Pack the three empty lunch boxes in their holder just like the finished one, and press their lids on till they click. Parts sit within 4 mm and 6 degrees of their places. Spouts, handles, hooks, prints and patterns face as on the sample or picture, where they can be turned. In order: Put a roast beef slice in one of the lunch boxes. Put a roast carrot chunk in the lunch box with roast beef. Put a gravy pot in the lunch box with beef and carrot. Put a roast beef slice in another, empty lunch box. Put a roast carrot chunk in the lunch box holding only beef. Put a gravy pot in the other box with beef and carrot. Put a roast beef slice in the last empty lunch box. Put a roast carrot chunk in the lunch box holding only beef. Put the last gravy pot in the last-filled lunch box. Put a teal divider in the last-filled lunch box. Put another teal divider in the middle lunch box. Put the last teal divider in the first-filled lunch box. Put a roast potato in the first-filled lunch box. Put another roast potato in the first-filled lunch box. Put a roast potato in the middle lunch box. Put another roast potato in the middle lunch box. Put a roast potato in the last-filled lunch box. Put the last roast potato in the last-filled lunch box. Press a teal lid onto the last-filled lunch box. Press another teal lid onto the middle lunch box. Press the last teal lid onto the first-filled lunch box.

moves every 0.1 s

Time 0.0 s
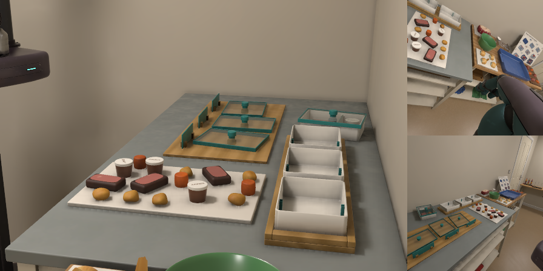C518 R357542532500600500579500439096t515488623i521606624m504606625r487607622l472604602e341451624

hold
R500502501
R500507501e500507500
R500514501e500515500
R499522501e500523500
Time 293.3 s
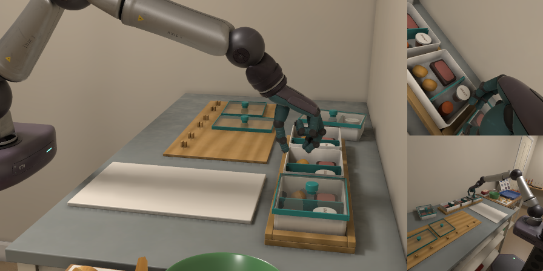C518 R545590518502600499599498516031t515524624i524570625m506570626r490541566l479539559e434510522

R490500572500487500500
R490500571500487500500
R490500571500487501500
R490500571500487501500
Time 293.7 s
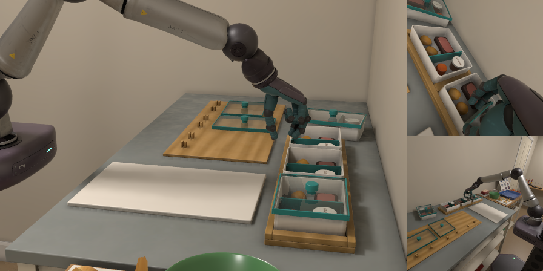C518 R542590545502600499595499532031t515524624i524570625m506570626r490541566l479539559e433507529

R490499571501487500500
R490500571501488500500
R490499571500488500500
R490499571500487500500
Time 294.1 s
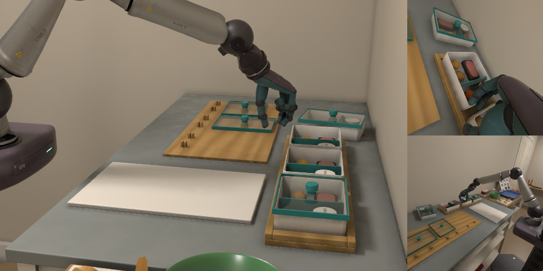C518 R540590566501600500590499544031t515524624i524570625m506570626r490541566l479539559e434506536

R490499571500487500500
R490500571500487500500
R490500571500487500500
R490499571500487500500
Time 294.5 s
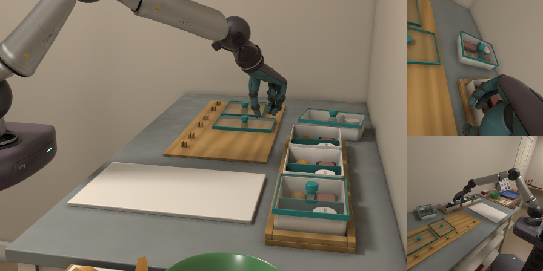C518 R537590594501600500581499559031t515524624i524570625m506570626r490541566l479539559e437508545

R490499571501488500500
R490499571501488500500
R489499570500487500500
R490500570500487500500
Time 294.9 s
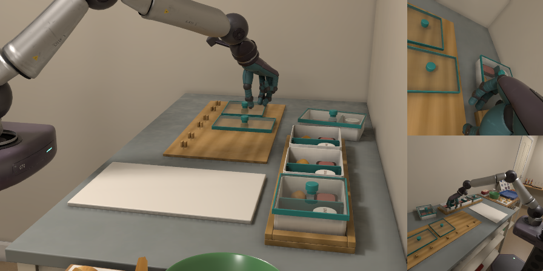C518 R534590618501600500571499570031t515524624i524570625m506570626r490541566l479539559e441512554

R490500571500487500500
R490500570500488500500
R490503567500488500500
R491507561500489500500
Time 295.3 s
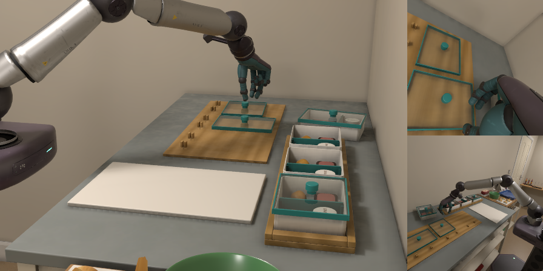C518 R531591641500600500560500580031t515524624i524570625m506570626r490541566l479539559e445520566

R492517547500491500500
R494525533500494500500
R496528519
R498524509
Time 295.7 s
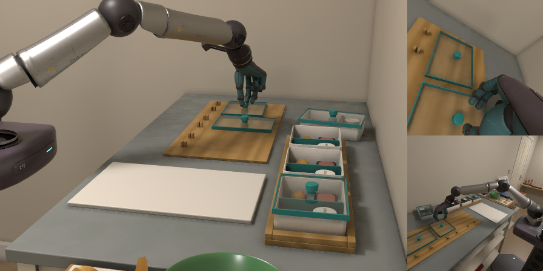C518 R530599652500600499555501584031t515524624i524570625m506570626r490541566l479539559e448529575

R499515503501499499500
hold
hold
hold
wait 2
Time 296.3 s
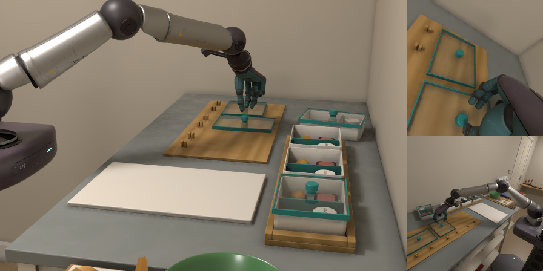C518 R530602653501600500554500584031t515524624i524570625m506570626r490541566l479539559e449531575

hold
R498499498
hold
hold
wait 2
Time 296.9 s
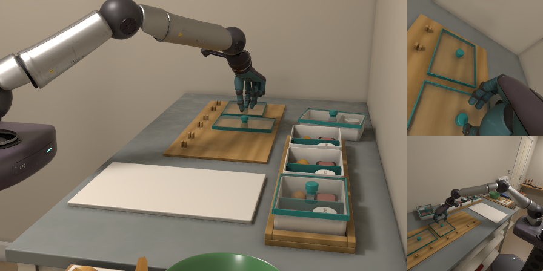C518 R530602653501600500554500584031t515524624i524570625m506570626r490541566l479539559e449531575

R498505498500500501500
R497512498
R497518498
R497520499t500506500i500495500m500495500
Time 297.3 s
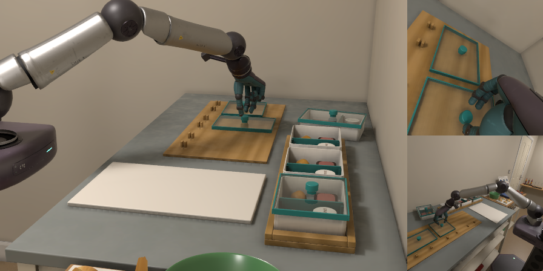C518 R529606652500600500554500584031t515524624i524570625m506570626r490541566l479539559e449532575

R498517499
R498514499i500495500m500494500
R499508499t500505500i500495500m500494500
Rt500499500i500495500m500494500
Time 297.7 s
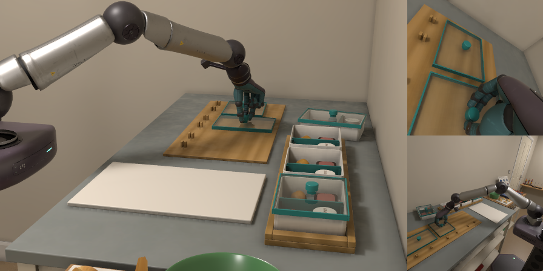C518 R529611652500600500554500584019t515530625i524563626m506563626r490541566l479539559e450534575

Ri500495500m500499500
Rt500504499i500499500m500498499
Rt501510498i500499499m500497498r500500498l500500498
Rr500500497
Ri499498499l500500497
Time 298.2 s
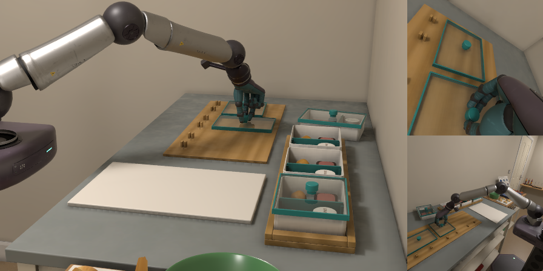C518 R529611652500600500554500584017t515530625i524562625m506562625r490541564l479539558e450534575

Rr500500497
R499494499r500500497l501501498
R499483498l501501498
R500474493500503500500i500497499m500496499r500500497l500501498
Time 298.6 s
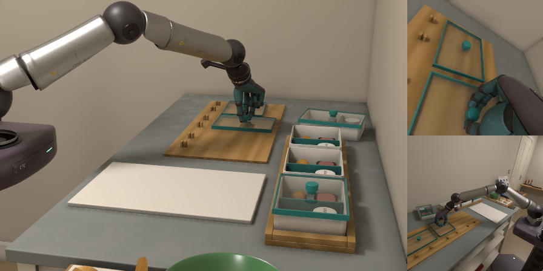C518 R529610652500600500554500584017t515530625i523562625m506563625r490541561l479540555e450533574

R503469484500506500500
R506471471500511500500
R510474457500516500500r499501499l500500499
R513478446500521500500
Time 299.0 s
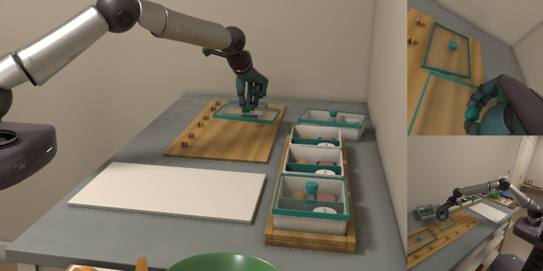C518 R531601644500600500563500578017t515530625i524562625m507563626r490541559l478541554e447525571

R514482441500523500500
R515487439500524500500
R515491438500524500500
R515494438500524499500
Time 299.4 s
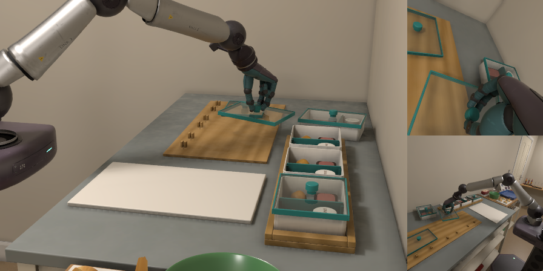C518 R536596625499600500582500558017t515530625i524562625m507563626r490541558l478541553e442516565

R515496438500524499500
R515497438500524499500
R515497438500524500500
R515497438499524500500
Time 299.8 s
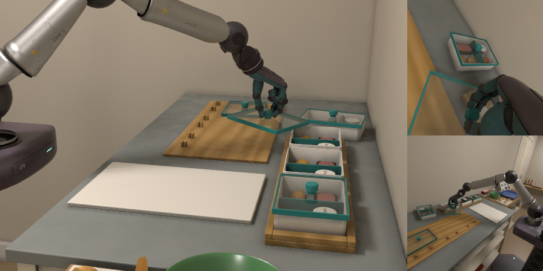C518 R542595604500600501594500533017t515530625i524562625m507563626r490541558l478541553e438512563

R515498438499524500500
R515498439499524500500
R514497438500524500500
R515497438500524499500
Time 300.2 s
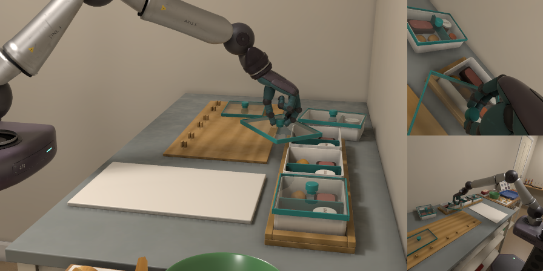C518 R547595583500600500600500506017t515530625i524562625m507563626r490541558l478541553e438511563

R515497438500524499500
R515498439499524499500
R515498439499524500500
R514498439499524500500
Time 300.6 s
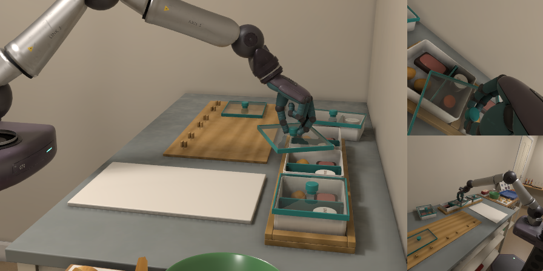C518 R551595565500600500598500481017t515530625i524562625m507563626r490541558l478541553e440514563

R515497439500524500500
R513498445500522500500
R511499453500518500500
R507501465500513499500
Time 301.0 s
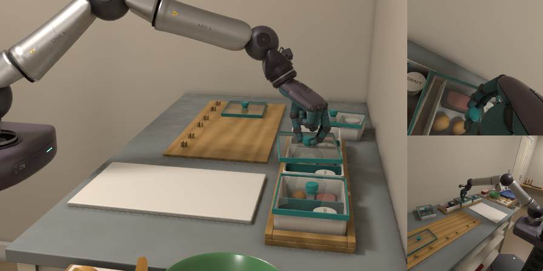C518 R557594544500600500588500453017t515530625i524562625m507563626r490541558l478541553e445519561

R504506477500509499500
R502507487
R500506493499502500500
hold
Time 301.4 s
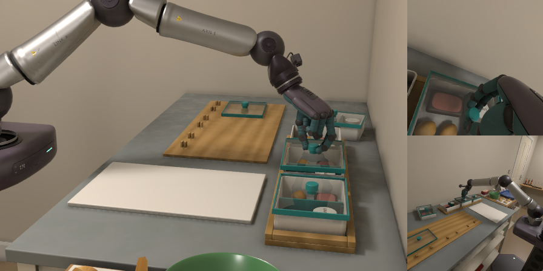C518 R558596538500600500585500447017t515530625i524562625m507563626r490541558l478541553e448522560

R499499499
hold
hold
hold
R499500500499500498500
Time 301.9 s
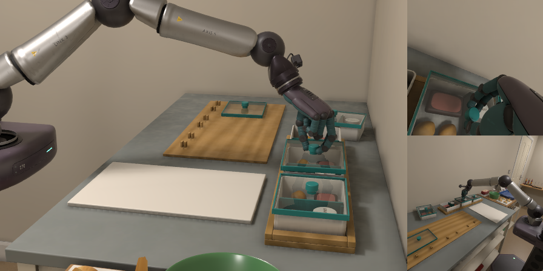C518 R558597538501600499585499447017t515530625i524562625m507563626r490541558l478541553e448522560

R498502501498500496500
R498503501498500496500
R498503501
R499502500
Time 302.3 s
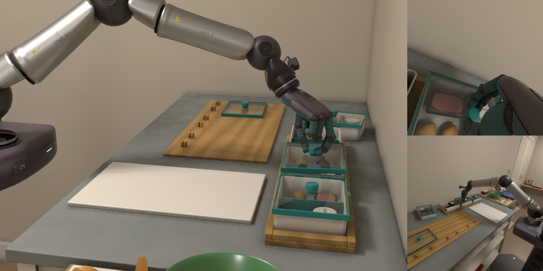C518 R558598538504600497584495447017t515530625i524562625m507563626r490541558l478541553e447522562

R499503499
R499504499
R499505499
R499504499
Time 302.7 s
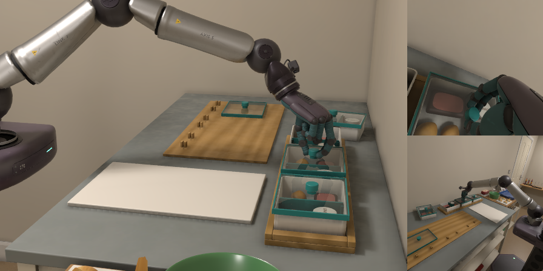C518 R559600538504600497584495447017t515531624i524562625m507563626r490541558l478541553e447522563

hold
hold
hold
hold
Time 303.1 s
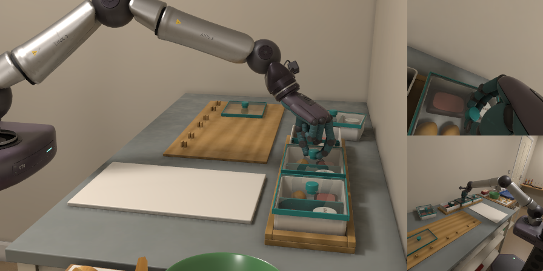C518 R559600538504600497584495447017t515531624i524562625m507563626r490541558l478541553e447523563

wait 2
R498505500
R498510500
R498514500
R499519499
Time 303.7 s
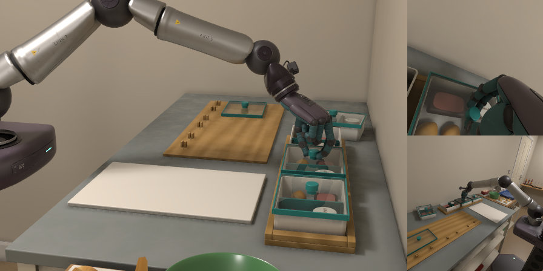C518 R559600538505600497584494447017t515531624i524563625m507563626r490541558l478541553e448523563

R499523499
R499526499
hold
R498526500
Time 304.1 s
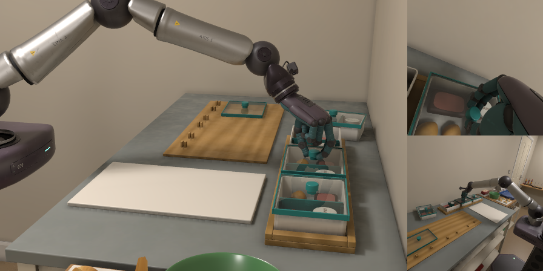C518 R559601538506600498585494447017t515531624i524563625m506563626r490541558l478541553e448524562

hold
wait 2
R499519499
R499513499
R499506499499500501500
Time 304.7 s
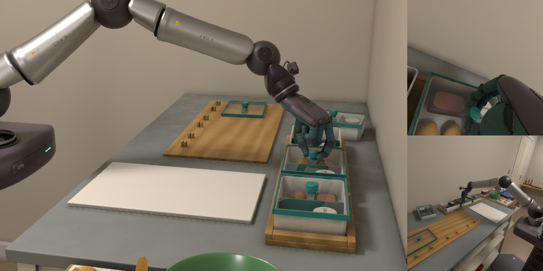C518 R559600538505600498585495447017t515531624i524563625m506563626r490541558l478541553e448524562

R498501500
R498498500
R498497500
R498497500
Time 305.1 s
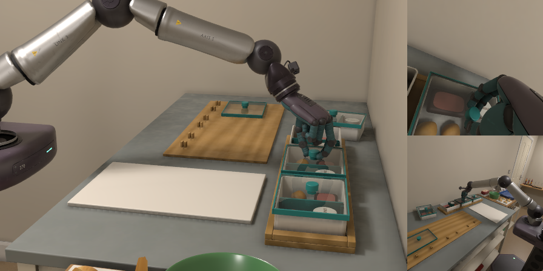C518 R559600538504600498585495447017t515531624i524563625m507563626r490541558l478541553e448523562

R498497500
hold
hold
R499496499
hold
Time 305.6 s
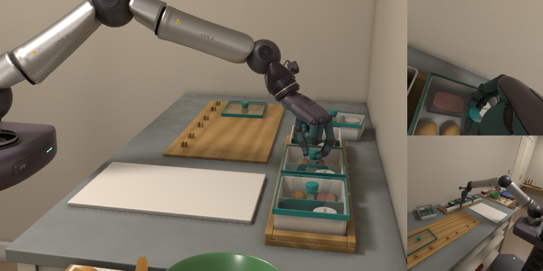C518 R558600538504600497585495447017t515531624i524563625m507564626r490541558l478541553e447522563

R499496499
hold
hold
hold
R499500499
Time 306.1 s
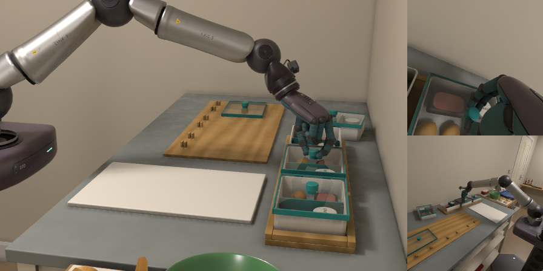C518 R559599538504600497585495447017t515531624i524563625m507563626r490541558l478541553e447522563

R499502499t500505499i499497500m500496499
R498503500t500502500i500499500m500499500
Rt500499500i500501500m500501500
R498501500t500497500i500504500m500504500
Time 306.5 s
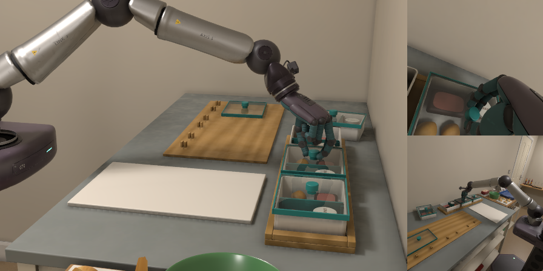C518 R558600538504600497585495447019t515530625i524564626m507565627r490541558l478541553e447522563

Rt500495500i500505500m500505500
hold
Ri500501500
Rt500497500
R499500499
hold
Rm500500499
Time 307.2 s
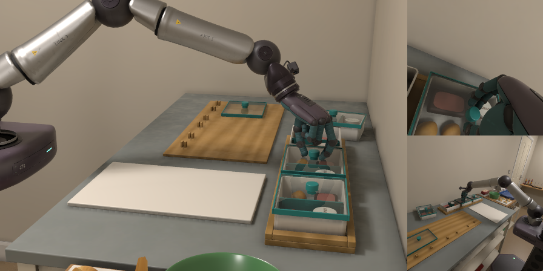C518 R559600538504600497585495447027t515526624i524567626m507569626r490541558l478541553e447523563

Rt501497500
R499499499
R499492499
R500484498
R501478498t500501500r500500502l500500501
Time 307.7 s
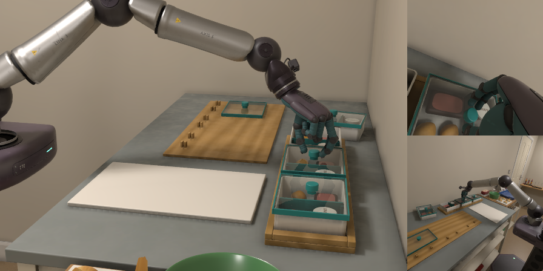C518 R559599538504600497585495447029t516524624i524567626m507569626r490541558l478541553e447522562

R501477498t499502500i500501500r500498503l500499504
R500479498m500499500r500498503
R499481499r500498503l501499504
Rr500500502
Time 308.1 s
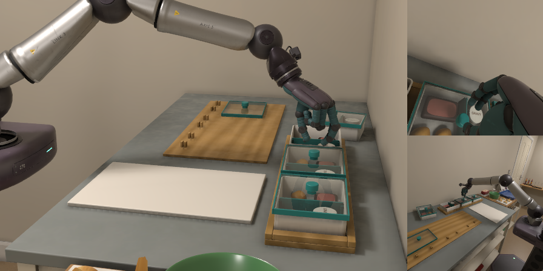C518 R559591538504600497585495447028t515525624i524568626m507568626r490539562l478539558e446520561

R498493500r500500502
Rr500500502l500500501
R499498499r500500502l500500501
hold
Rr500501501
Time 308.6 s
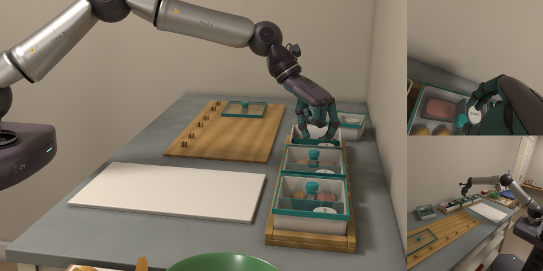C518 R559590538504600497585495447028t515525624i524568626m507568626r490539565l478539559e446520561

Rr500501501 B500504500
B500514500
B500527500
B500541500
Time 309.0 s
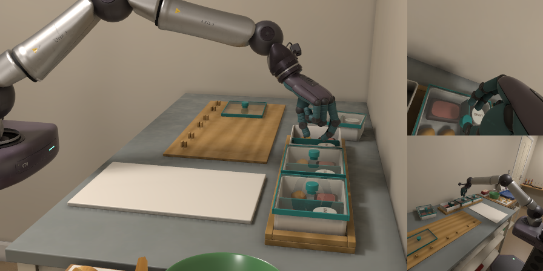C518 R560590542504600498585495447028t515525624i524568626m507568626r490540566l478539559e447520567

B500551500
B500557499
B500559499
B500557500
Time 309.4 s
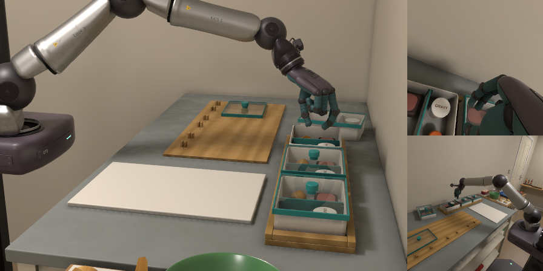C518 R566590566504600497585495447028t515525624i524568626m507568626r490540566l478539559e452520590

B500552500
B500542500
B500530500
B500516500
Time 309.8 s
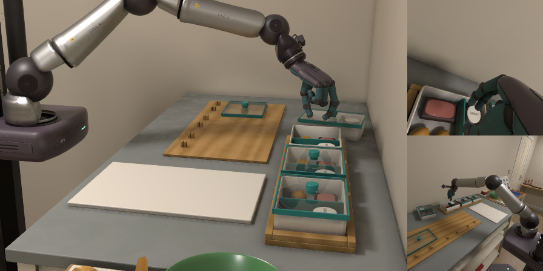C518 R570590585504600497585495447028t515525624i524568626m507568626r490540566l478539559e457520608

hold
hold
hold
hold
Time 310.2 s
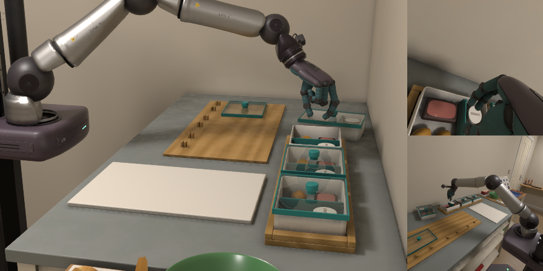C518 R570590585504600498584495447028t515525624i524568626m507568626r490540566l478539559e457520609

hold
hold
hold
hold
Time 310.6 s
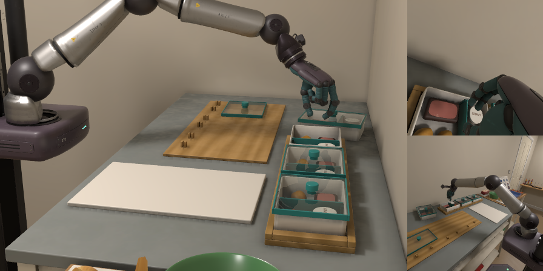C518 R570590586504600497584495447028t515525624i524568626m507568626r490540566l478539559e457520609

R495500509t500498500i500502500m500502500
R491500521500499500500
R486501538500498500500
R482501550500497500500
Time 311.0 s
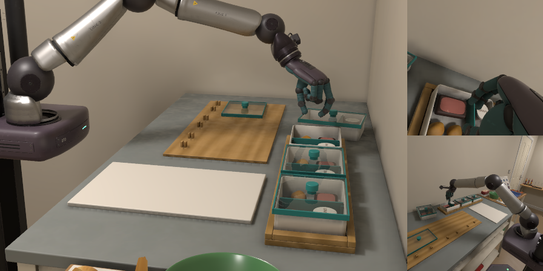C518 R568590594504600497585495448031t515524624i524570626m507570626r490540566l478539559e455518613

R479503559501497501500
R477502562501497501500
R476503563501497501500
R476503564500497501500
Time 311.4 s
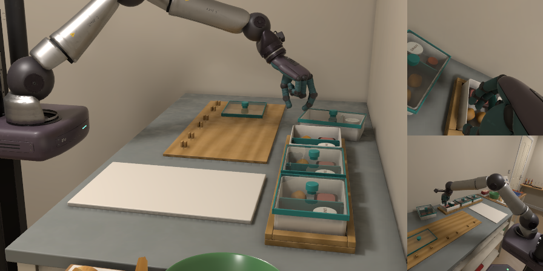C518 R561592615504600498587496451031t515523624i524570626m507570626r490540566l478539559e449515623

R476503565500497501500
R477502564500497501500
R477502564501497501500
R477502564501497501500
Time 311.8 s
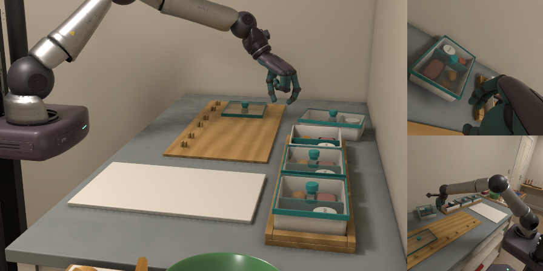C518 R553593637502600499589497454031t515523624i524570626m507570626r490540566l478539559e443515633

R477503565501496500500
R476503565500496500500
R476502564500496500500
R476502564500497501500
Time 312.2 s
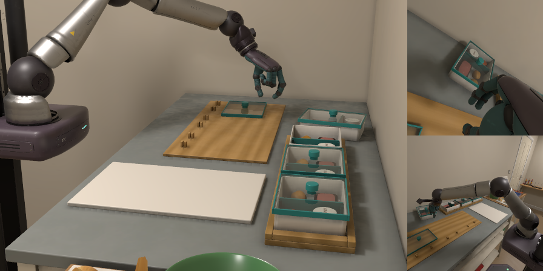C518 R546594659502600499591497458031t515523624i524570626m507570626r490540566l478539559e438517641

R477503564501497501500
R477503565501497501500
R477503564501497501500
R477504562501497501500
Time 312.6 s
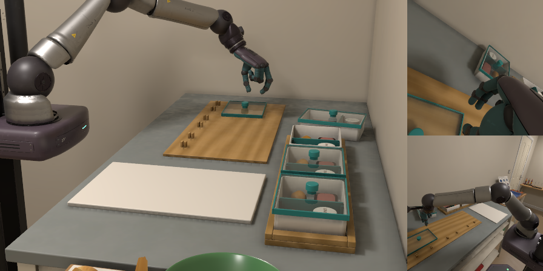C518 R539595681501600500592499461031t515523624i524570626m507570626r490540566l478539559e434521649

R479508555500497501500
R482513546500497500500
R488516531
R493516518
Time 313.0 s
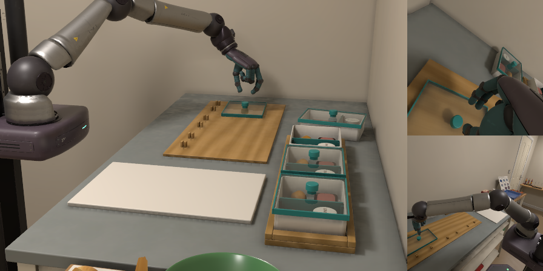C518 R534600696501600499593499464031t515523624i524570626m507570626r490540566l478539559e433528656

R496511507
hold
hold
hold
hold
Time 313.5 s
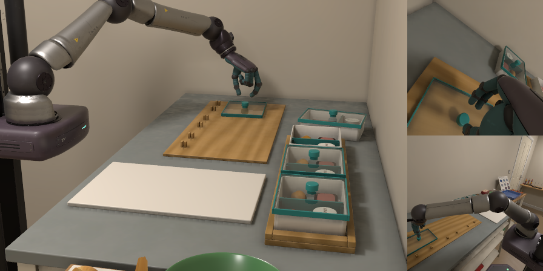C518 R533602697501600500593499464031t515523624i524570626m507570626r490540566l478539559e433530657

R499506499501499501500
R498513498
R498520498
R498521498t500505500i500494500m500494500
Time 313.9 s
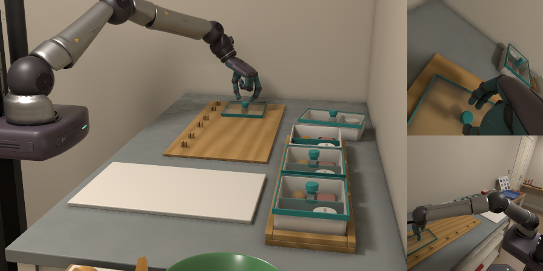C518 R533607697500600500593500465031t515524624i524570626m507570626r490540566l478539559e434530657

R498518499
R499513499500500500500t500505500i500494500m500494500
R499507499t500504500i500494499m500494499
Rt500504500i500494499m500494499
